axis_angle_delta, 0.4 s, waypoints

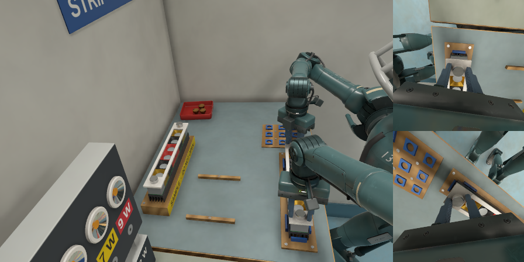R 307 -177 92, 0 0 -100, -70 71 0, 33. L 326 126 93, 0 -1 -100, 98 -21 0, 33. Base. Camera 440 645 715, 19 -81 -56, -98 -15 -12

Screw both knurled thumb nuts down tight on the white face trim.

right position: 0.0 0.0 -0.1; rotation: -0.14 0.02 -0.99 1.4; gripper: 1.4
left position: 0.0 0.0 0.0; rotation: -0.03 -0.05 -1.00 1.0; gripper: 1.4
base: 0.0 0.0 0.0
